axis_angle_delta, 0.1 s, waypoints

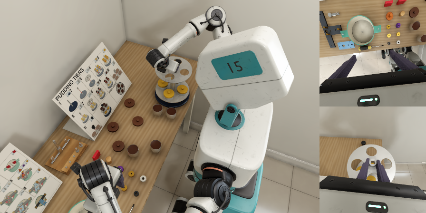R 394 -343 220, -10 -66 -74, -99 15 0, 26. L 346 379 262, 0 0 -100, 0 -100 0, 128. Base. Camera 110 541 1123, 22 -55 -80, -92 -38 1

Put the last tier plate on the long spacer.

right position: -0.2 0.1 -0.9; rotation: 0.08 0.08 -0.99 1.3; gripper: 0.1
left position: 0.0 -0.1 0.0
base: 0.0 0.0 0.0
